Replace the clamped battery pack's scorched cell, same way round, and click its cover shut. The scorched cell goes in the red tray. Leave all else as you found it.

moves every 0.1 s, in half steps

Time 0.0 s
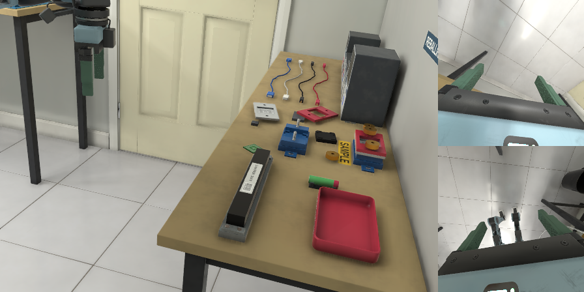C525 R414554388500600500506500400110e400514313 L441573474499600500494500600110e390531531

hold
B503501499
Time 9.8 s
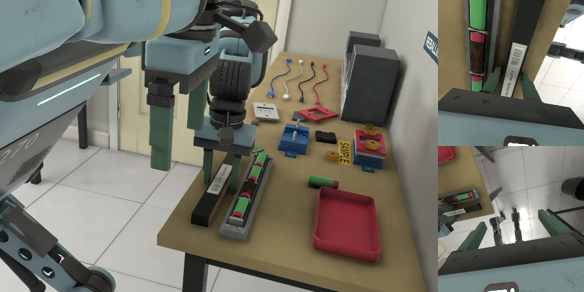C525 R494554367500600500474500403110e458514300 L513607438500600500403500525043e516539515

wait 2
L500486500
L503468500
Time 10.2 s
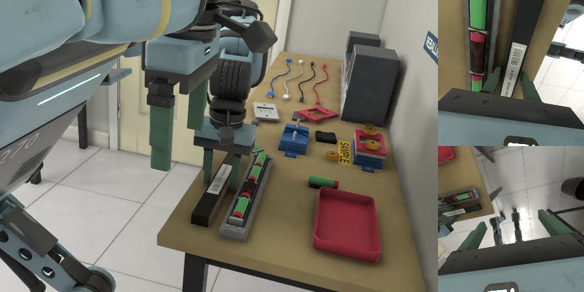C525 R494554367500600500474500403110e458515300 L513606438500600500403500525043e516539515

L505452496
L512446491500500500479
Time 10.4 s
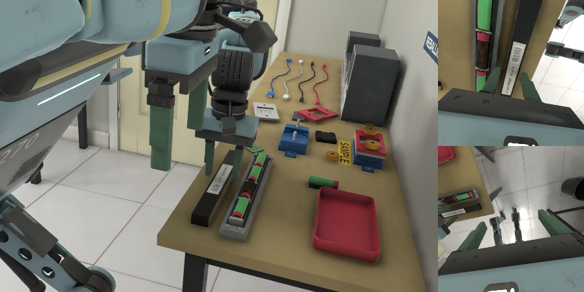C525 R494554367500600500474500403110e458514300 L513601438500600500403500525043e516537515

L528460473
L543482460
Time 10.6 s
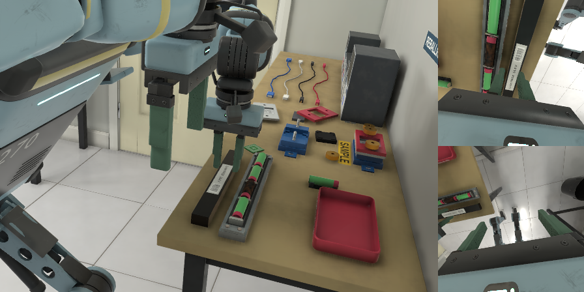C525 R494554367500600499474499403110e458514300 L516596436500600499403500525022e516535513

L549502455e518496453
L547514458501500498500
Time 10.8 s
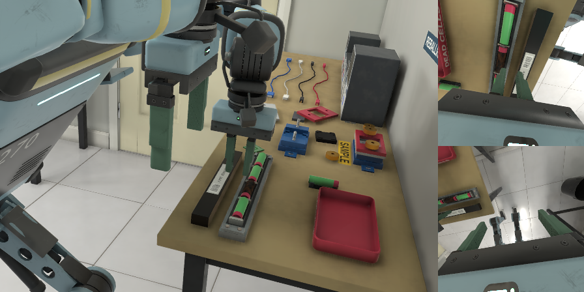C525 R494554367500600499474499403110e458514300 L521596431499600500403500526022e518534508

L532528471
L514540488
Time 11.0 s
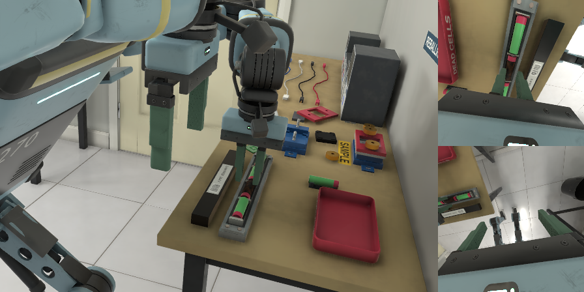C525 R494554367500600500474500403110e458514300 L525598427500600500403500526022e520535504

L504534498
L501522498
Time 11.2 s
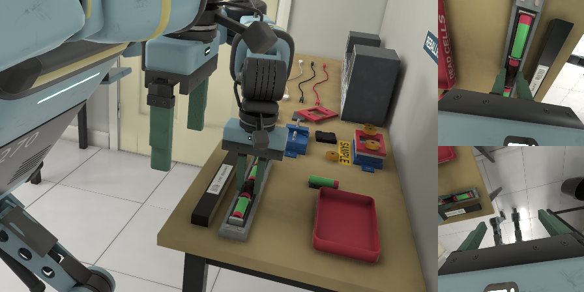C525 R494554367500600500474499403110e458514300 L526603427500600500403500525022e520538503

L500512500
L500506500
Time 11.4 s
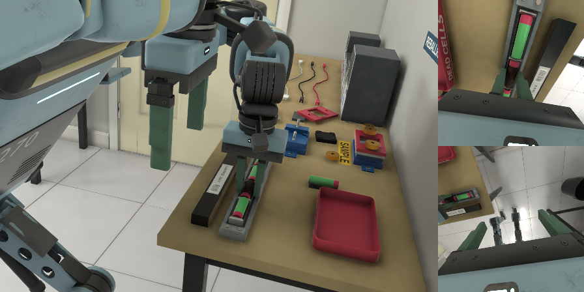C525 R494554367500600500474500403110e458514300 L526603427501600500403501525022e520538503

L500506500499500502478
hold
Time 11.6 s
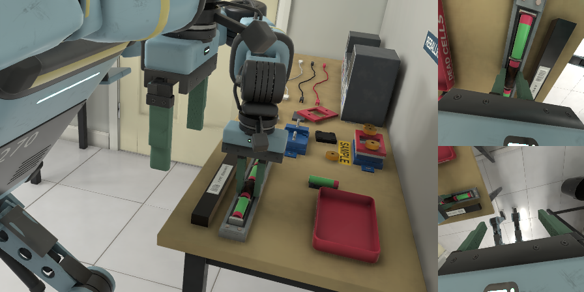C525 R494554367500600500474500403110e458514300 L526603427500600500403500526022e520538503

L500506500500500500500
hold
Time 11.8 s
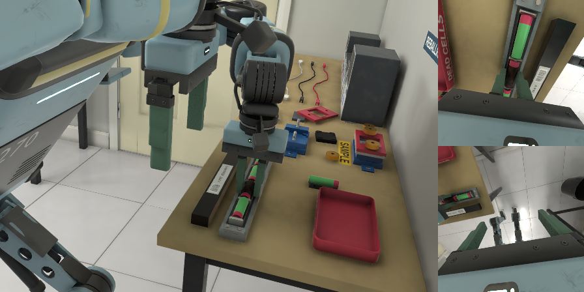C525 R494554367500600500474500403110e458514300 L526603427500600500403500526022e520538503

hold
hold
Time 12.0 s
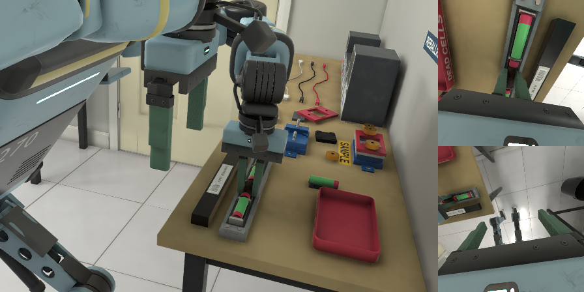C525 R494554367500600500474500403110e458514300 L525603427500600500403500526016e520538503

hold
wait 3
L500498500
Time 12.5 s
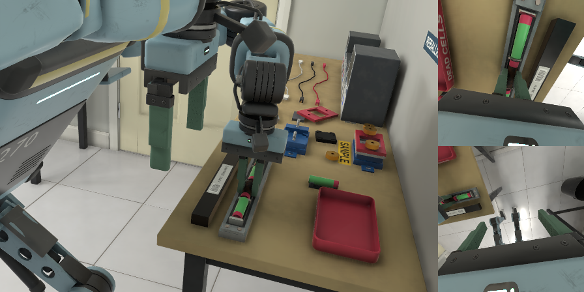C525 R494554367500600500474500403110e458514300 L525603427500600500403500526016e520538503

L500488500
L500474500
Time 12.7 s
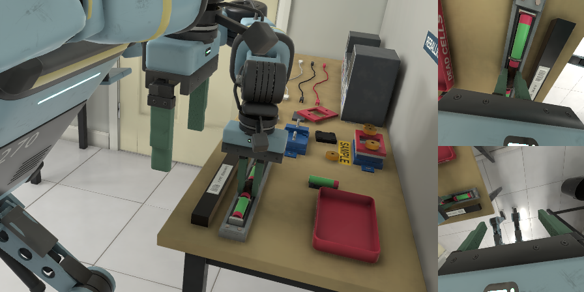C525 R494554367500600500474500403110e457514300 L525603427500600500403500526016e520538503

L500462500
L500450500
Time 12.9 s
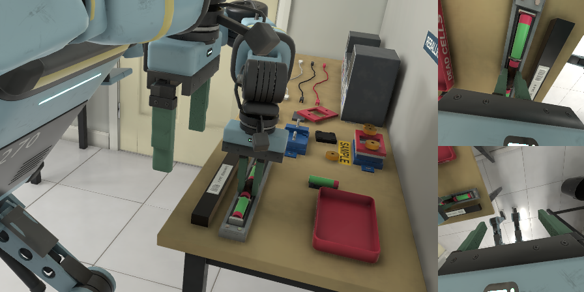C525 R495554367500600500474500403110e457514300 L525602427499600500403499526016e520538503

L501442498
L501450498
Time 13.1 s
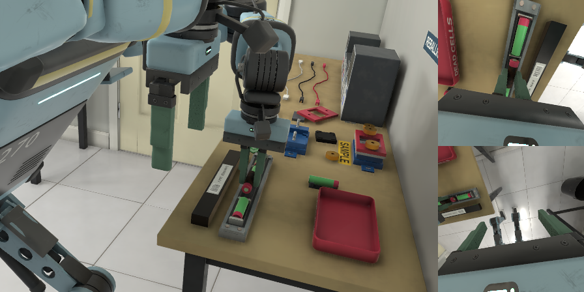C525 R494554367500600500474500403110e458514300 L526596427500600499403501526016e520536504

hold
hold
